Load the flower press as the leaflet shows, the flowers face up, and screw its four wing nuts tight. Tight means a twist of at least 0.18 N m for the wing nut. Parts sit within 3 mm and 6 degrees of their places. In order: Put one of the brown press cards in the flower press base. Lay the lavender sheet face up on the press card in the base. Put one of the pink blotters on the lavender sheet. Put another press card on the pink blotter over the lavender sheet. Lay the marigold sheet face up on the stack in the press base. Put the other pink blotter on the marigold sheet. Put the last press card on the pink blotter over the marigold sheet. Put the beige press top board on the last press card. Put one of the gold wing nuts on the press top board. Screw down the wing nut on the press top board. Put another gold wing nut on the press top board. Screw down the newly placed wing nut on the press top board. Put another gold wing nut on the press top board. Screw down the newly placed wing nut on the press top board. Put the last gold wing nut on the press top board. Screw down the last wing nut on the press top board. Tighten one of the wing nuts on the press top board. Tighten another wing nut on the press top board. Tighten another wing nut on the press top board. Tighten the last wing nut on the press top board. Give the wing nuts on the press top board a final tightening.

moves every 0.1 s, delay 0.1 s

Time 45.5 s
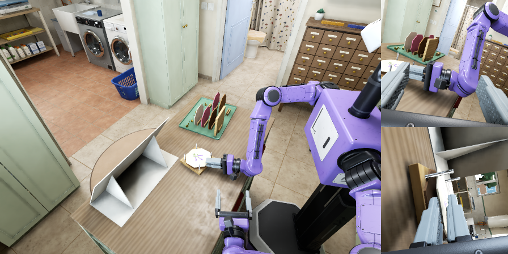C542 R518707411404515525488401510013e588637451 L537677353511494599598487488094e599634279

R520488506497499496500e499486521
R521478523495498492505e500470541
R520466539493498489500e505457561
R522462546491498488500e512457573
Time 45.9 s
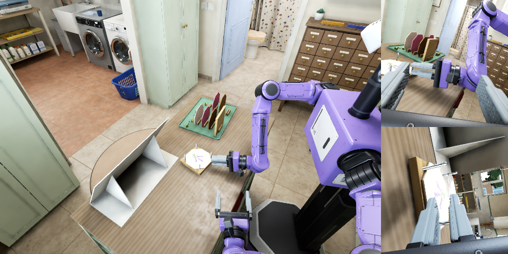C542 R526701415405523522480403515018e587630463 L537677352511494599598487488094e599634279

R522461549490498487500
R523461549490498487504
R522461549491498487500
R522461549491497487500
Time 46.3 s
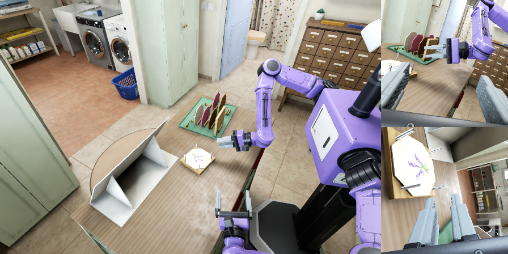C542 R534687432410540516464410525022e597617491 L537677353511494599598487488094e599634279

R521464552490497486500
R520468555490497485503
R517473558489498484500
R514477560488497484500
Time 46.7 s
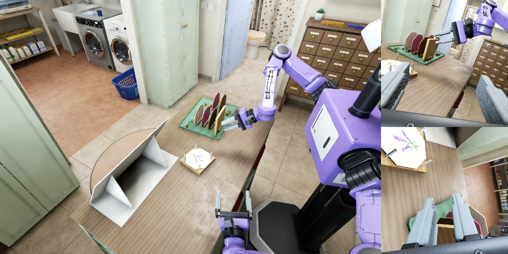C542 R540677448417554509450419532025e613614511 L537677353511494599598487488094e599634279

R511483561488497483500
R508487563487496483500
R506492564487496482500
R503496565487497482503
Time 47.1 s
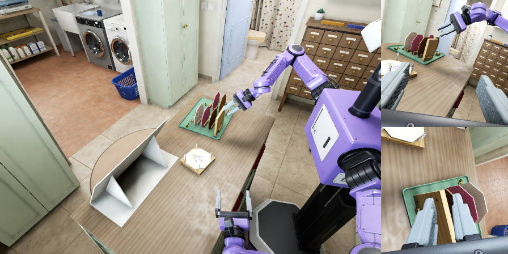C542 R544671472431572495432438541025e644622531 L538677353511494599598487488094e599634279

R501500565487497482500
R499504565487497483500
R498506565487497483500
R496509565488496483500e494505500
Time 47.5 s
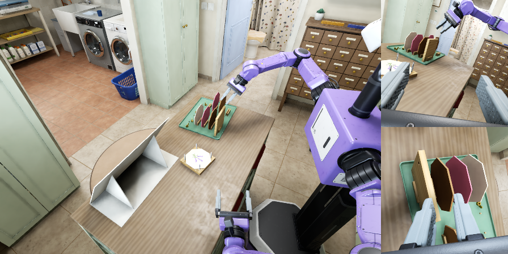C542 R544671492446582482421458545028e651627533 L537677353511494599598487488094e599634279

R495511564489496483500e482498497
R494513563489496483503e472494494
R493514561489497484500e464491491
R492514557490497485500e457493487
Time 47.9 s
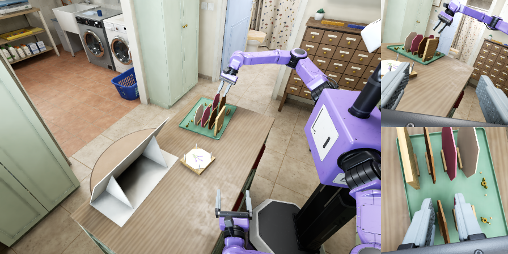C542 R542675515465588468413482546031e647627532 L537677353511494599598487488094e599634279

R493512546492498488500e457498487
R495509535495499491500e465499487
R497504520e479501492
R499502509499500498500
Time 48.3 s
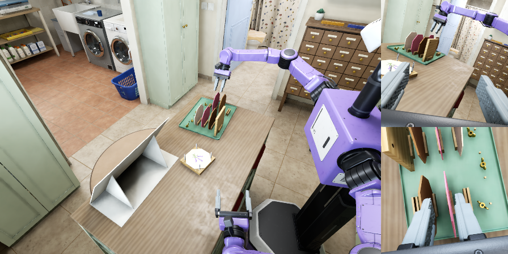C542 R540679530479588458410500544031e633626528 L537677353511494599598487488094e599634279

hold
hold
hold
R499510498501500500493
